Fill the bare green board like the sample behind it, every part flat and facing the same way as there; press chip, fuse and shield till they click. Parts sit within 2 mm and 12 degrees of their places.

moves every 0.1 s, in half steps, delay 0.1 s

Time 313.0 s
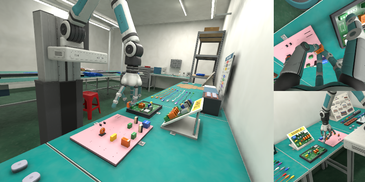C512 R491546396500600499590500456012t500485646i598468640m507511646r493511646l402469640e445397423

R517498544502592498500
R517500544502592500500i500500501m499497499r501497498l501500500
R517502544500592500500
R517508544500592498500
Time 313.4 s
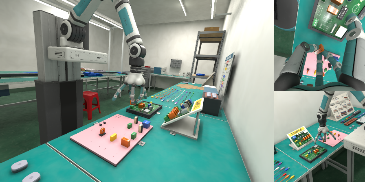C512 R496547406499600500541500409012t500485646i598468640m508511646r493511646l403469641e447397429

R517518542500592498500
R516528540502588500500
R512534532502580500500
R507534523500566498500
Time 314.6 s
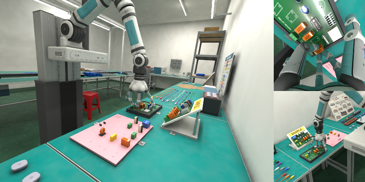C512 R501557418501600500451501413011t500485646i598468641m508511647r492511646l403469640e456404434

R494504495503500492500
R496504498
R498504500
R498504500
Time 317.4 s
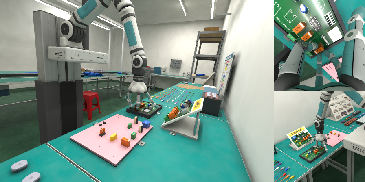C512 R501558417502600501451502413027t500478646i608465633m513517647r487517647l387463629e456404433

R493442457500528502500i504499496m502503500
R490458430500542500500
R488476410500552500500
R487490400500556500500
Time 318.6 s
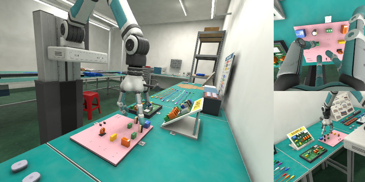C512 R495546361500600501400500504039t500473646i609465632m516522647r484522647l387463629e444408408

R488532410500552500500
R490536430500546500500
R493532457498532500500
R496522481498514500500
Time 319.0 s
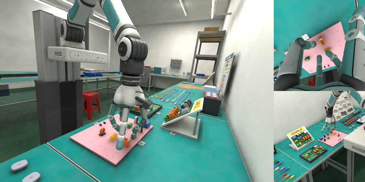C512 R492553341500600501410500543039t500473646i609465632m516522647r484522647l387463629e443421397

R498510496498504500500
R500502500
hold
hold
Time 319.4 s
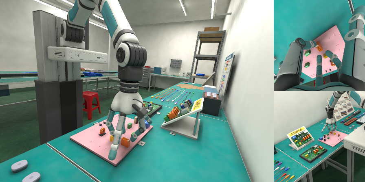C512 R492556338500600500413500549039t500473646i609465632m516522647r484522647l387463629e443424395

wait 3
R500498502
R500498504
hold
hold
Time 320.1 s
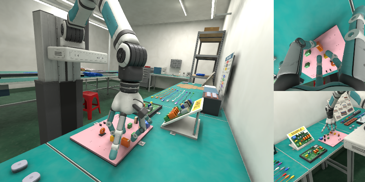C512 R492556339500600500413500549039t500473646i609465632m516522647r484522647l387463629e443424396

hold
R498508500
R498518500500502500500
R498518500
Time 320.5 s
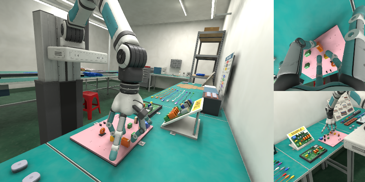C512 R492558339500600500413500549039t500473646i609465632m516522647r484522647l387463629e443425395

R498514502
R498506502
hold
hold
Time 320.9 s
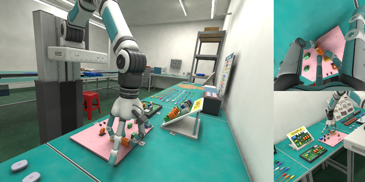C512 R492561339500600500413500550039t500473646i609465632m516522647r484522647l387463629e444427395

Rt500501500i503499497m499499500r501498500
Rt500505500m497496500r503496500
hold
Rt500505500m497496500r503496500
Rt500501499m499498499r502498499
Rt500504498i501499499m498496498r503496498l502501502
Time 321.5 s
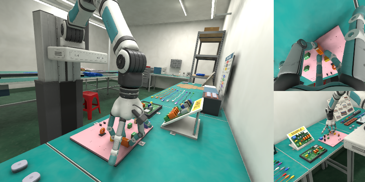C512 R492561339500600500413500550030t500477646i609465632m514519647r486519647l387463629e444427395

Rt500499500i503499497m500499500r501500500l500500499
Rt500503499m498498499r502498499l501500501
Rt500504499i499500500m497498499r502497499l503501503
Ri497501502l506502505
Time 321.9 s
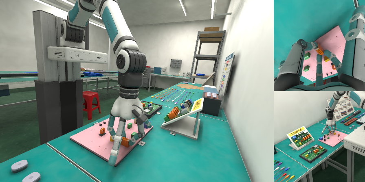C512 R492561339500600500413500550028t500478646i610464632m513518646r487517646l388464630e444427395

Ri497501502l506502505
Ri499500501m498497499l505501504
R498488502i501500499l506502504
R498476502l506502504
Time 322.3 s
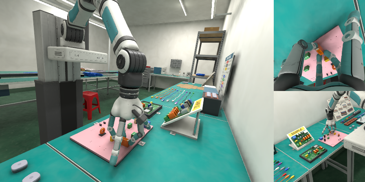C512 R492561339500600500413500550026t500479646i603467638m513517646r487517646l394466635e444427395

R500462500
R500450502500498500500i498501501m497497498r503499499l504501503
R500444514500482500500i496501503l503501502
R503444528500462500500
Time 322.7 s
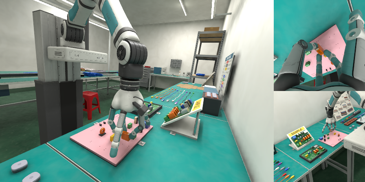C512 R492553339500600500413500549026t500479646i604466637m513517647r487516646l400467639e442422396

R506456555500434500500i496501503
R509468580500410500500i498501501
R513482596500398500500
R515494602500394500500
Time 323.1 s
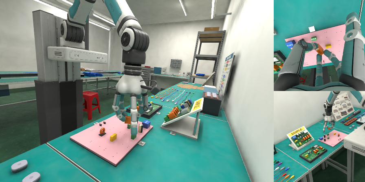C512 R494544350500600500400500503026t500479646i599468640m513517646r488516646l402468641e442411404

R514500604502394502500i499500501
R514498606502394502500
R514498606502394500500
R512498604502396498500i500500499r503500499
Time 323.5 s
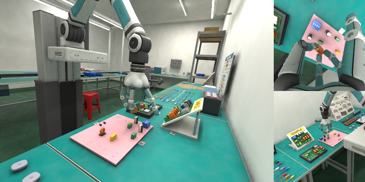C512 R498543374500600500429499429026t500479646i599468640m513517646r488516646l402468641e445403415

R512500604500396498500
R514502604500394500500
R514506604502394500500t500502499i499500500
R512514604502394500500
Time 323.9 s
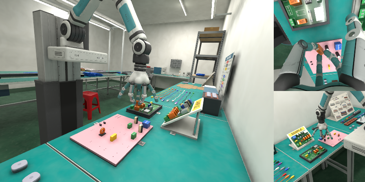C512 R501543397500600499503499400026t500480646i598468640m513517646r488517646l402468641e448399426

R511522596502396500500
R510528586502402500500
R507530561500426500500
R502528536500452500500
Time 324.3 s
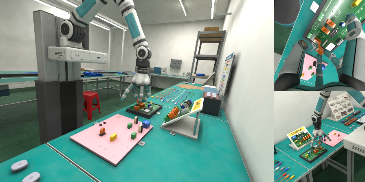C512 R504548419500600500574500432026t500479646i597468640m513517646r488517646l402468641e453399436

R500526514502476498500
R498526504502492498500
R498518498
R498510500
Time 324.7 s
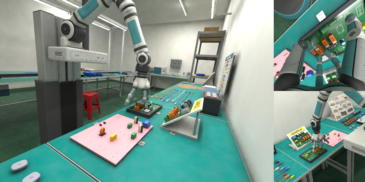C512 R505555424500600500587500451026t500479646i597468640m513517646r488517646l402468641e457403438

R496504500
hold
Rm496497498r503500499
hold
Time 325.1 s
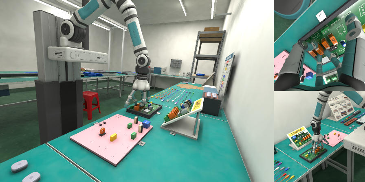C512 R505557424500600500587500451026t500479646i597468640m513517646r488517646l402468641e458404437

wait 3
R496498498t500501500i502500500m496498498r502500500l499500499
Ri503499499l498499499
Rl497499498
Rt500501499i502499499
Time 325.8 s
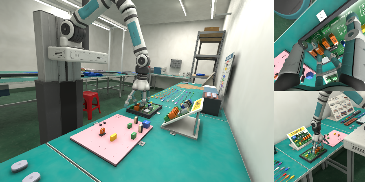C512 R505557423500600500587500451026t500479646i600468640m513518646r488517647l401468640e457404437

hold
R498500500498502500500i501500499l499500499
R498502500496506502500i502500498
R496504502
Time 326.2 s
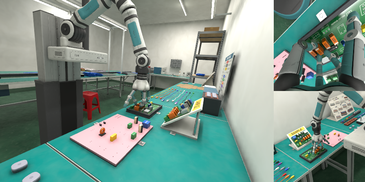C512 R505557423500600499586500450026t500479646i601467639m513518646r488517647l399467639e458405437

R496504500i500500499
Rr503500499
R498502500i499500501
R498504500
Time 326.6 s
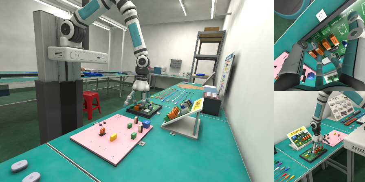C512 R504558423499600498586500449026t500479646i601467638m513518646r488517646l399467638e458405438

hold
R498500500
hold
Rm497497498
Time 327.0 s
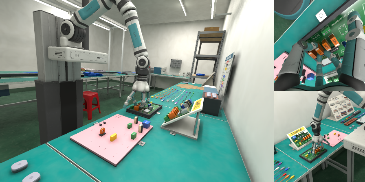C512 R504559423499600498586500449026t500479646i602467638m513518646r488517646l399467638e459406438

hold
hold
Rt500501500m498499499r501500500
Rt500501500m500501500r500500501
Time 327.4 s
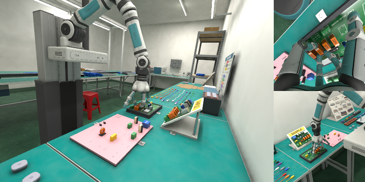C512 R504559423499600498586500449026t500479646i601467638m513517646r488517646l399467638e459406438

Rt500499500r500501500
Rm500501500r500501500
Rt500498500m500501500r499501500
Rt500498500m501501500r499502500
